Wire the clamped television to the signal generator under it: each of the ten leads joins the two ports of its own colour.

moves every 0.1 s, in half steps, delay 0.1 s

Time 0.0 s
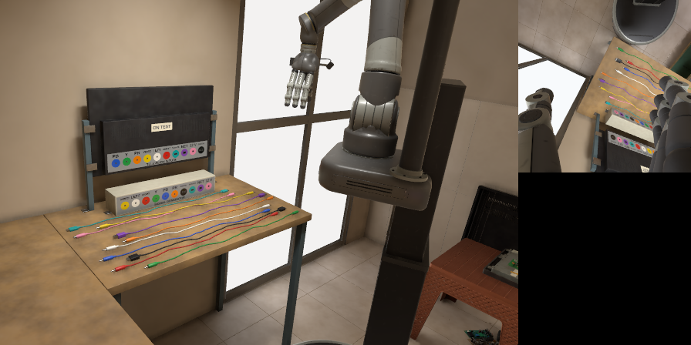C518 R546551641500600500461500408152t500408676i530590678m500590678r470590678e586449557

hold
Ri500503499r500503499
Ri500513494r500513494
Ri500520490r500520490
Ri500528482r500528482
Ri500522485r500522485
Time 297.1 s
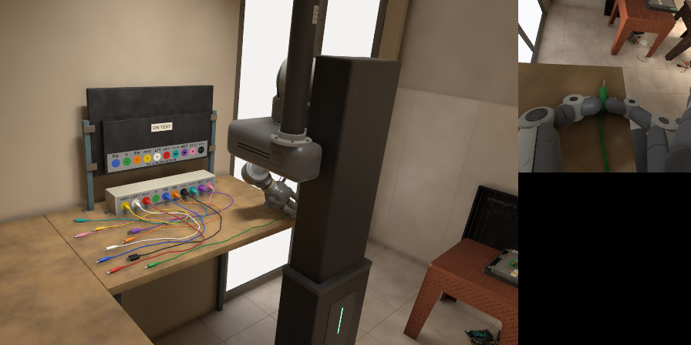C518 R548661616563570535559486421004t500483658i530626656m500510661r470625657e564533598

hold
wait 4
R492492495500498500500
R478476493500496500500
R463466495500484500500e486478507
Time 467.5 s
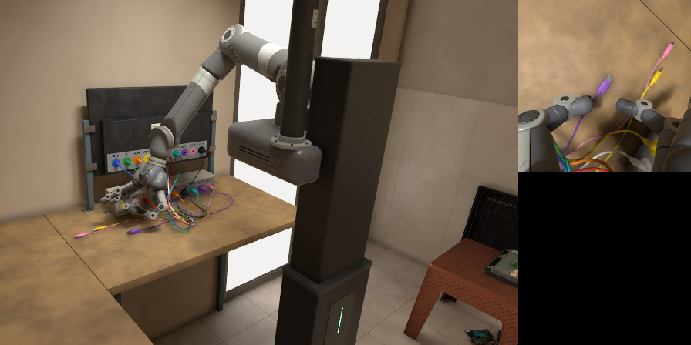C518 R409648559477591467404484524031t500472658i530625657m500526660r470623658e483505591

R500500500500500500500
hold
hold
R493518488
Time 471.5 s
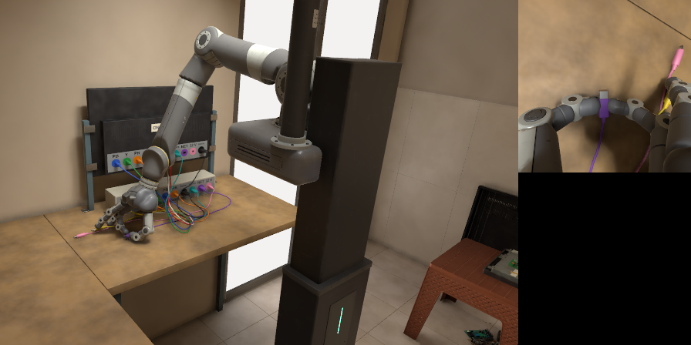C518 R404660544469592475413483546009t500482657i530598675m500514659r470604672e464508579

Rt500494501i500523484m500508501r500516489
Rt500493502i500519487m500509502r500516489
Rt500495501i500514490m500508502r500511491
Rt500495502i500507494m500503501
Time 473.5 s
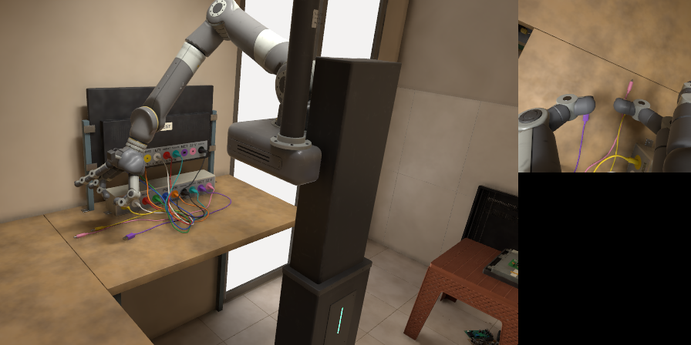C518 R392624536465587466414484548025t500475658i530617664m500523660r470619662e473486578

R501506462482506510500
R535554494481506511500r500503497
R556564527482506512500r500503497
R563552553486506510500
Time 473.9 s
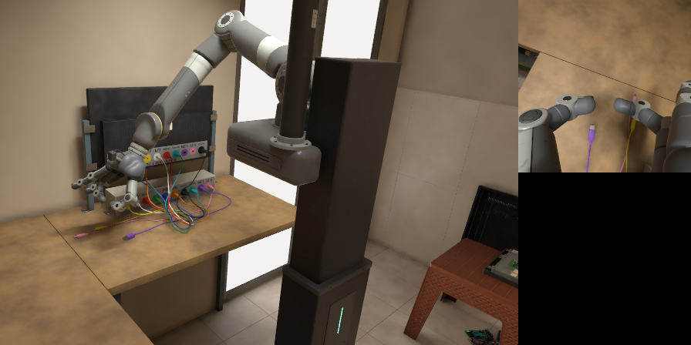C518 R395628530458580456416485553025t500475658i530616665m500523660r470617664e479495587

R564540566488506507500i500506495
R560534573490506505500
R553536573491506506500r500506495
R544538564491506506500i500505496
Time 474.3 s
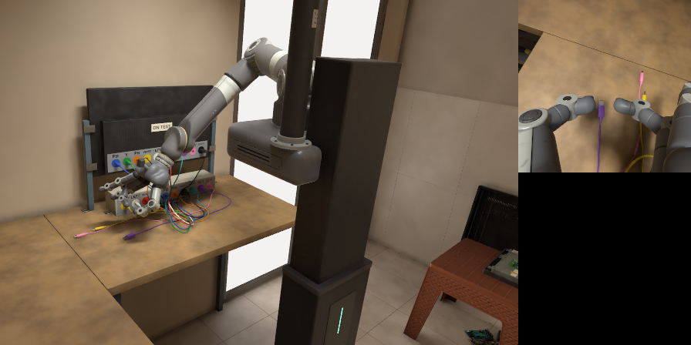C518 R408637545452574452420485558025t500475658i530618663m500523660r470616665e503513601

R526544544492504505500i500505496
R510548521i500505496r500505496
R501532506i500504496r500505496
Rr500505496
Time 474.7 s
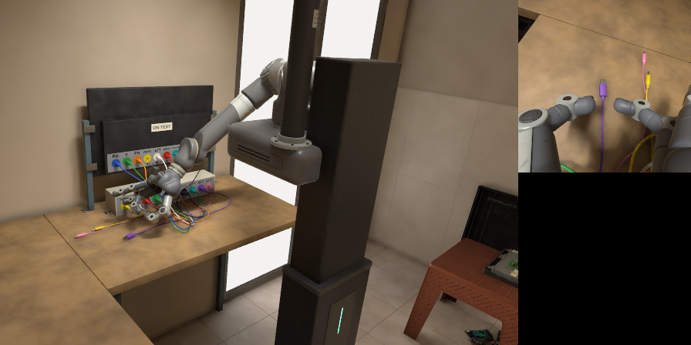C518 R413646553449570450422485560025t500475658i530622659m500523660r470619662e518529604

Rr500504496
Rr500503497
R498504499
R487522491500496500500
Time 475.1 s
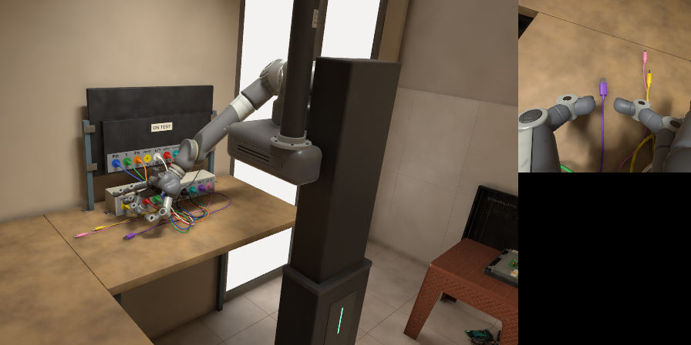C518 R413646553449570450422485560025t500475658i530624657m500523660r470624658e518529604

R474540481500492500500
R471546479500492500500e469548489
R478544483502494501500
R486534488500496500500
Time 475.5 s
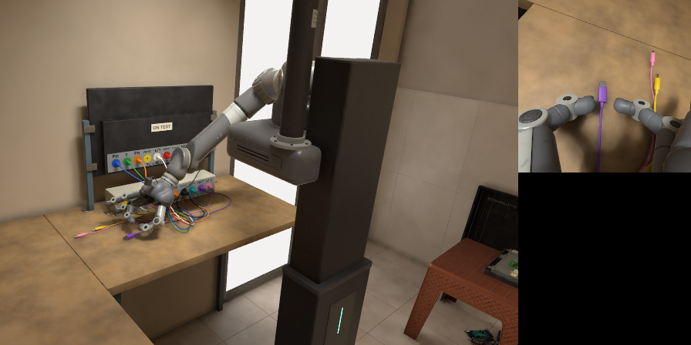C518 R408655549451570448419485556025t500475658i530624657m500523660r470625657e512537602

R490526493
R493514496
hold
R503500499
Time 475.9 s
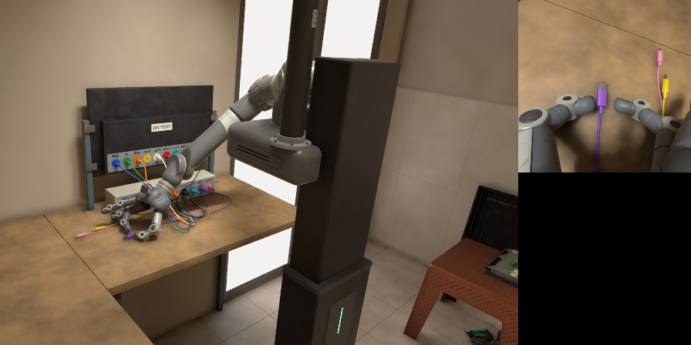C518 R406660548452570447418485555025t500475658i530624657m500523660r470625657e509543601

hold
Rt500504500m500496500
R500506500t500505500m500495500
R503512499m500495500
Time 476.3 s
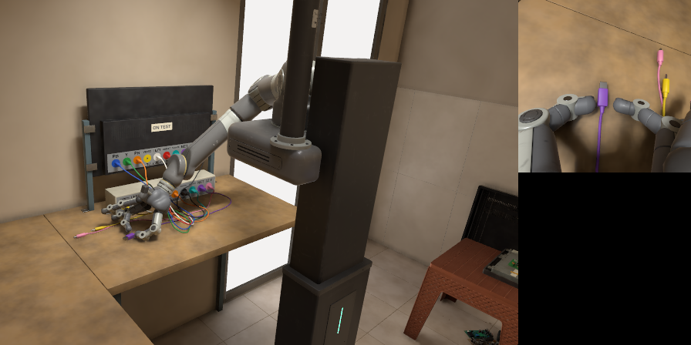C518 R406660548452570447418485555022t500476658i530624657m500521660r470625657e509543601

R503510499t500504500m500495500
Rm500495500
Rt500502501m500495500
Rt500498500m500499499
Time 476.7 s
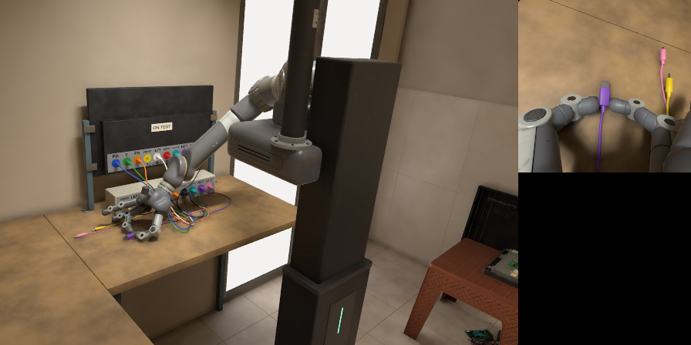C518 R407661547452570447418486555012t500481658i530624657m500516661r470625657e509544600

R498506503502500501500t500506496i500497503m500487492r500497503
Rt500514491i500493506m500476483r500493506
Rt500520488i500493506m500469477
Ri500492506r500492506
Rt500521488i500492506m500469479r500492506
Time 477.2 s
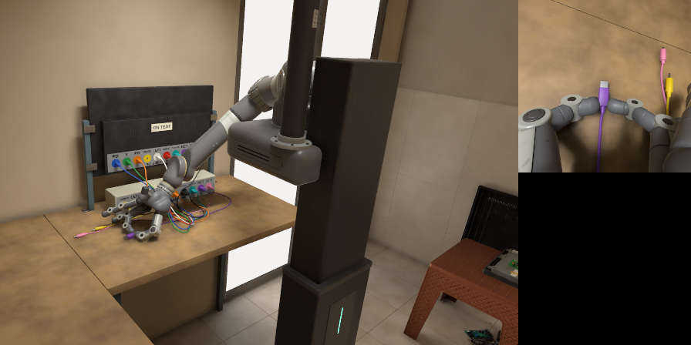C518 R406661548452570447418485555009t500481656i530618662m500513658r470620661e509544600

Ri500492506r500492506
Ri500492505r500492506
Ri500492505m500469477r500492506
R500506500i500508494r500507494
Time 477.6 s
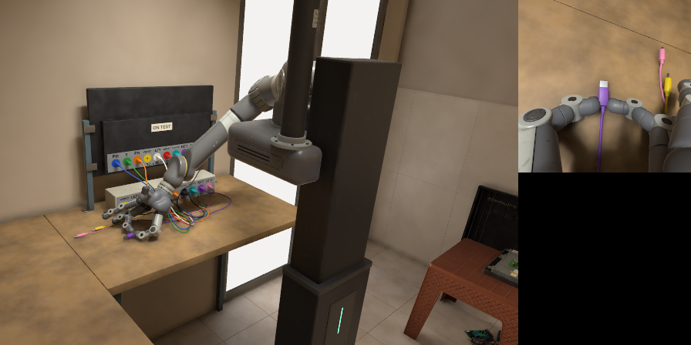C518 R406661548452570448418484555008t500482657i530609669m500513659r470616664e509544601

Ri500518487r500516486
Rr500517484
Ri500511491
Rr500501500
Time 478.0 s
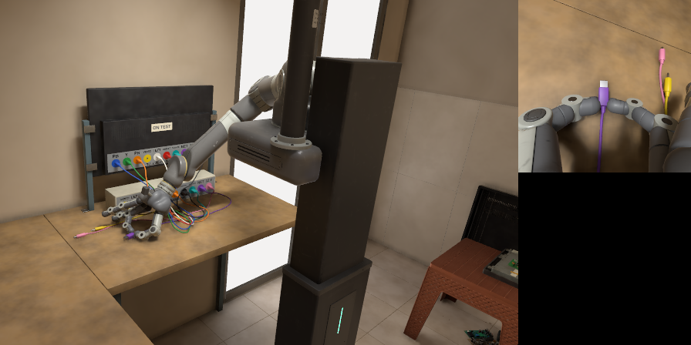C518 R406661548452570448418485555008t500482657i530622659m500513659r470628653e509544601

Rr500495506
Rr500493507
hold
hold
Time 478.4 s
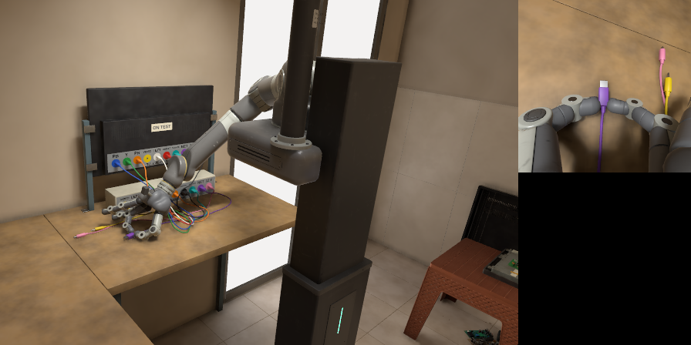C518 R406661548452570447418485555008t500482657i530627655m500513659r470627654e509544601

hold
R502486497500502500500
R504466491500504500500
R503444488500506500500
R506428487500508500500
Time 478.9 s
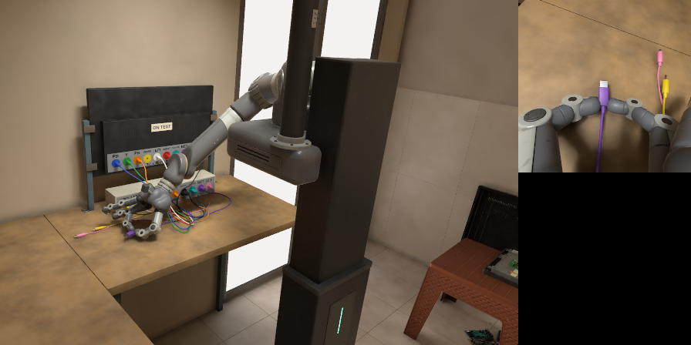C518 R407656547451570448419485557008t500482657i530627655m500513659r470626656e509536602

R508414491500514500500
R509408497498518499500
R511408502498524499500
R511416509498530499500
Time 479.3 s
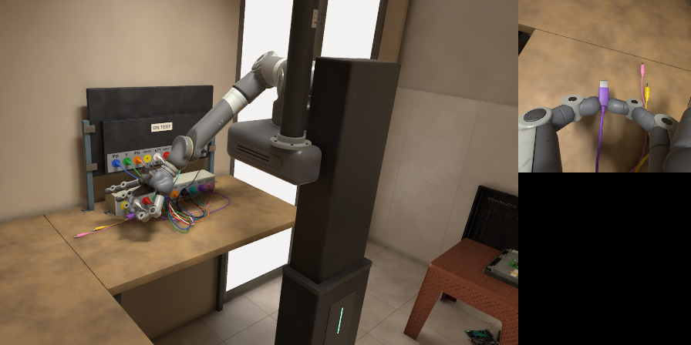C518 R408639545446571454425486565008t500482657i530627655m500513659r470626656e511521603

R512430518497532501500
R512444525496534499500
R514452530497534498500
R516458534498534499500
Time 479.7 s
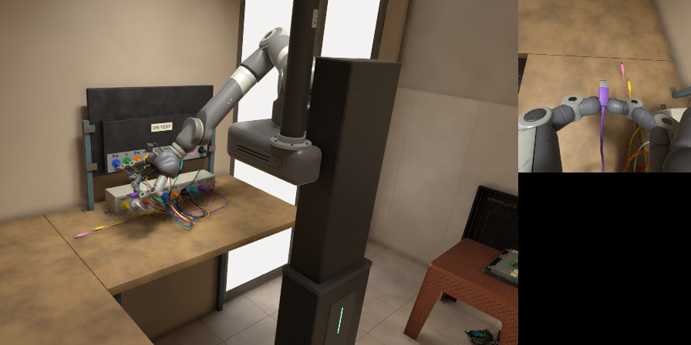C518 R411623549437571467444488582008t500482657i530627655m500513659r470626656e516502602

R518464538497534501500
R520470546497534501500
R523478553497534501500
R525482557498534499500
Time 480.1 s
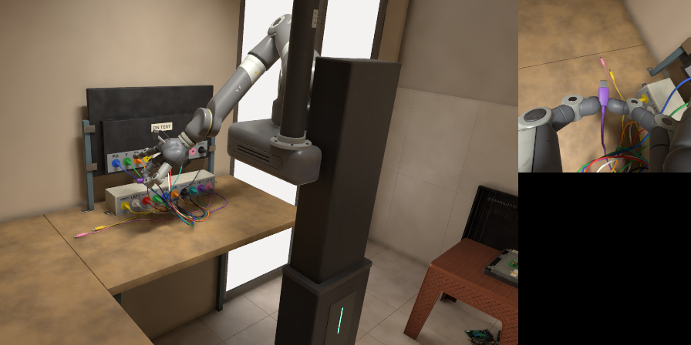C518 R415614559431570484467490594008t500482657i530627655m500513659r470626656e522492600

R526482560498534499500
R526482560497536501500
R526486562497536501500
R527488565497534501500
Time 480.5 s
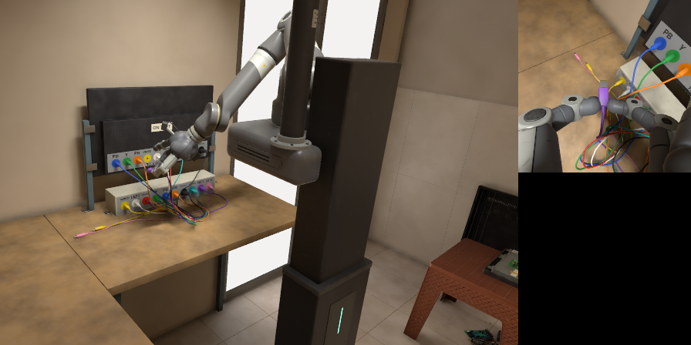C518 R421610572429570502494492600008t500482657i530627655m500513659r470626656e530488598

R529492569497534501500
R532494571497534501500
R533496574498536499500
R532496576498536499500
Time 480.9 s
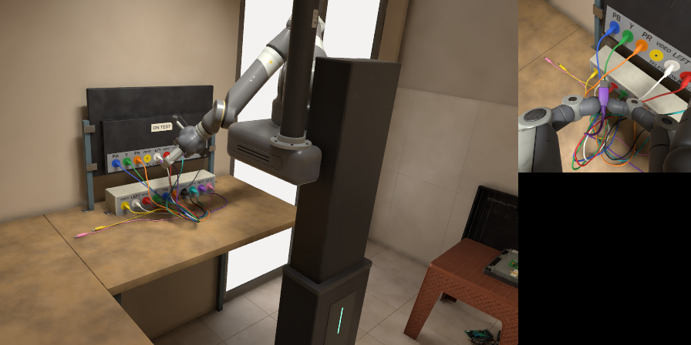C518 R427608588431570518521495598008t500482657i530627655m500513659r470626656e537486597

R532498576499534502500
R533498577499534502500
R534502580499536502500
R532506583500536500500
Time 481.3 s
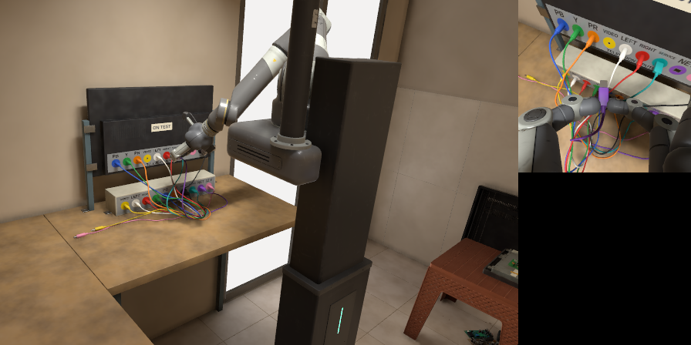C518 R435608606438571535546497589008t500482657i530627655m500513659r470626656e541484596

R530514586500534500500
R527520590501532498500
R524524585502528497500
R515524576504524498500
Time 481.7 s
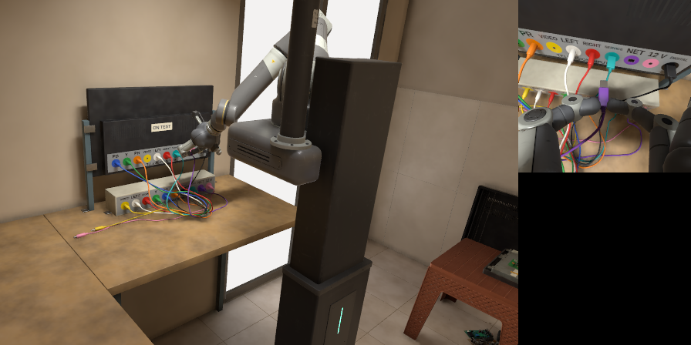C518 R443611628451571551570497572008t500482657i530627655m500513659r470626656e540487598

R497524560503516499500
R483524541
R485514519
R495502504
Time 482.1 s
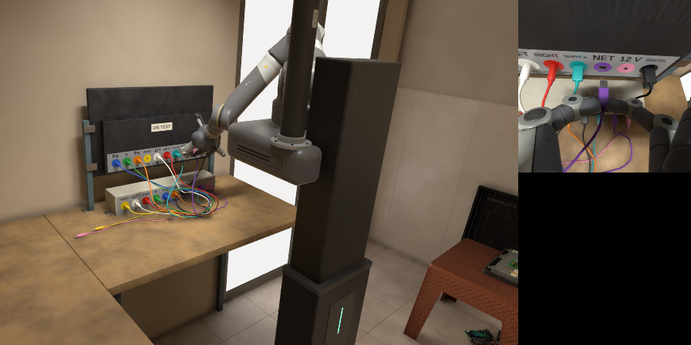C518 R442616640456570556576496565008t500482657i530627655m500513659r470626656e536492600

hold
hold
hold
hold
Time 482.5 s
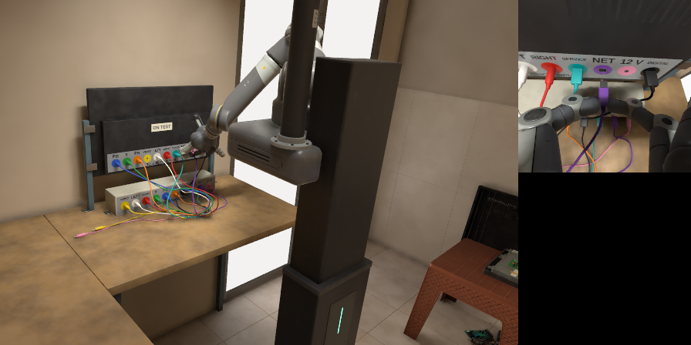C518 R442616640456570556576496565008t500482657i530627655m500513659r470626656e535492600

R500500500
hold
hold
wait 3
R492502509497500501500
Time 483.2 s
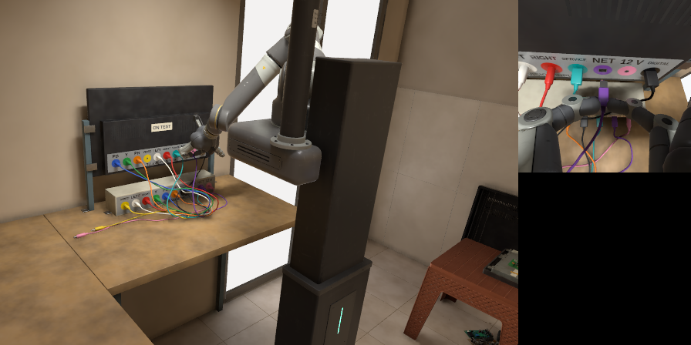C518 R442617640456570556576496565008t500482657i530627655m500513659r470626656e535492600

R484504518496498502500
R482502517
R488500511
R492498509
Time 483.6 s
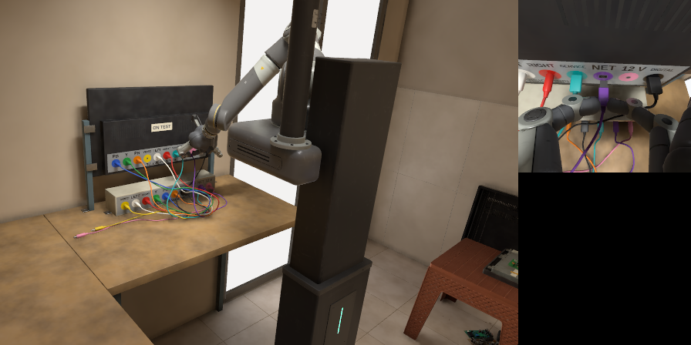C518 R439617643455571554576498565008t500482657i530627655m500513659r470626656e534493600

R493500507
R495500508
R495500508
hold
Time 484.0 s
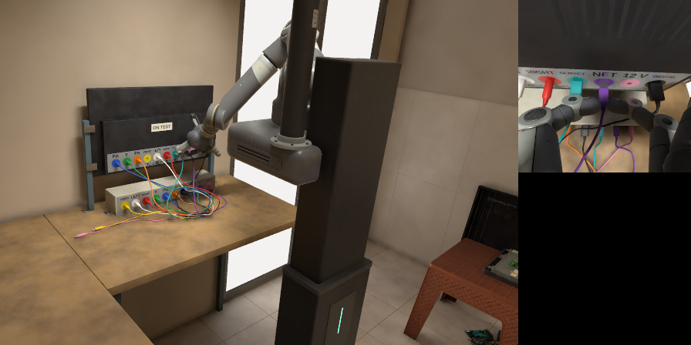C518 R437617644455571554576498565008t500482657i530627655m500513659r470626656e532493600

hold
R495500508
R491500511
R490500512
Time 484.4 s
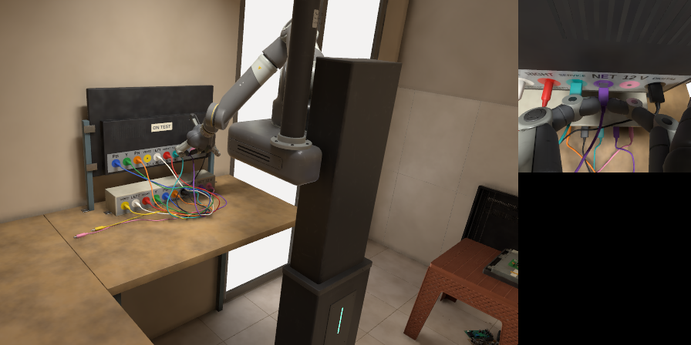C518 R437617645455571554576498566008t500482657i530627655m500513659r470626656e531493600

R490500512
R490500512
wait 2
R496502507t500498502i500498502m500504501r500499501
R499502502m500505501
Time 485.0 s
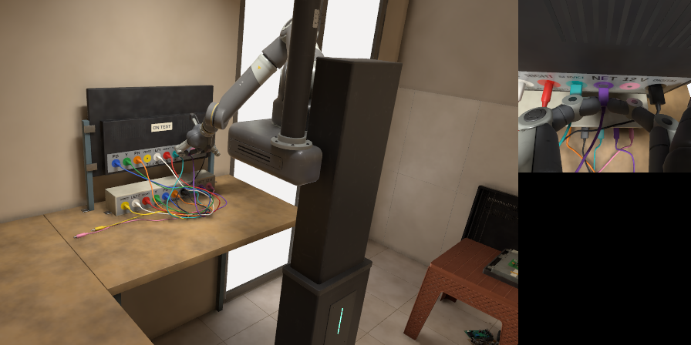C518 R437617645455571554575498566008t500482657i530627655m500513659r470626656e531493600

Rm500506501
R500502500m500504500e503508502
R506504494504502505500m500501500
R512506486508502510500m500499500
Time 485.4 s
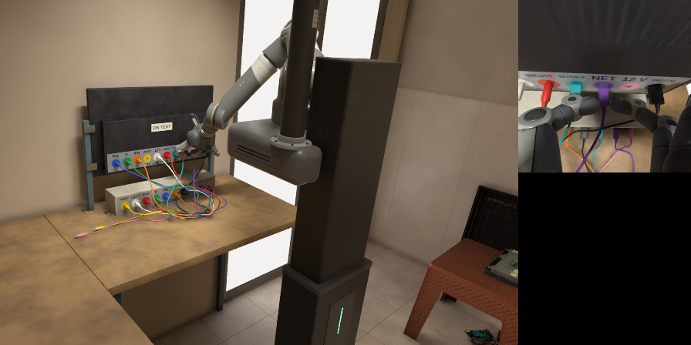C518 R437617645455571554575498566014t500481658i530625657m500519660r470625656e532493600

R513508484511502512500t500499501m500498500
R510508488511500512500
R505504492506500509500t500499500
R501502496
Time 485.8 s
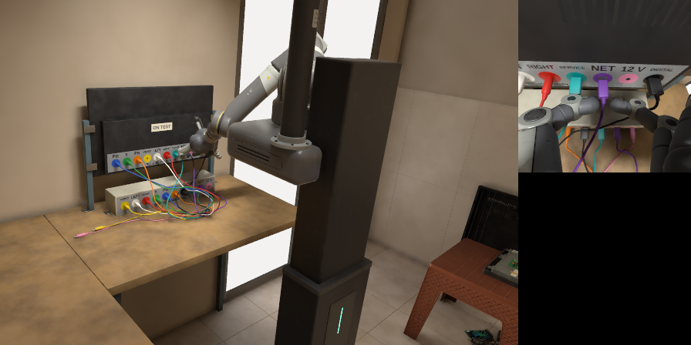C518 R439618643450563559576499565014t500480659i530625657m500518660r470625656e542503602

R499502497
hold
Rt500504500m500496500
Rt500505500m500495500
